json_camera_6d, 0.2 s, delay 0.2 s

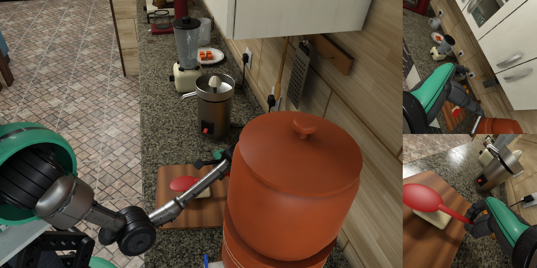R 63 140 1050, 1 73 68, -18 -67 72, 10, tips 14 35 124, 24 60 125, 6 60 125, -10 43 56, -22 42 51. L -382 -423 824, 90 40 -18, -34 38 -86, 96, tips 15 12 123, 21 -106 124, 4 -106 125, -13 -107 122, -28 -104 102. Camera 881, -1 -76 -65
{"right": {"position": [0.063, 0.140, 1.050], "rotation": [-0.983, 0.132, -0.127, -0.183, -0.672, 0.718], "gripper": 0.010, "thumb": [0.014, 0.035, 0.124], "index": [0.024, 0.060, 0.125], "middle": [0.006, 0.060, 0.125], "ring": [-0.010, 0.043, 0.056], "little": [-0.022, 0.042, 0.051]}, "left": {"position": [-0.382, -0.423, 0.824], "rotation": [0.273, -0.837, -0.475, -0.343, 0.377, -0.861], "gripper": 0.096, "thumb": [0.015, 0.012, 0.123], "index": [0.021, -0.106, 0.124], "middle": [0.004, -0.106, 0.125], "ring": [-0.013, -0.107, 0.122], "little": [-0.028, -0.104, 0.102]}}

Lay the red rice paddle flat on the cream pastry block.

{"right": {"position": [0.047, 0.160, 1.065], "rotation": [-0.984, 0.051, -0.170, -0.161, -0.665, 0.730], "gripper": 0.000, "thumb": [0.017, 0.058, 0.114], "index": [0.021, 0.047, 0.120], "middle": [0.005, 0.048, 0.119], "ring": [-0.010, 0.043, 0.056], "little": [-0.021, 0.041, 0.051]}, "left": {"position": [-0.382, -0.423, 0.824], "rotation": [0.272, -0.837, -0.475, -0.343, 0.377, -0.861], "gripper": 0.096, "thumb": [0.015, 0.012, 0.123], "index": [0.021, -0.106, 0.124], "middle": [0.004, -0.106, 0.125], "ring": [-0.013, -0.107, 0.122], "little": [-0.028, -0.104, 0.102]}}
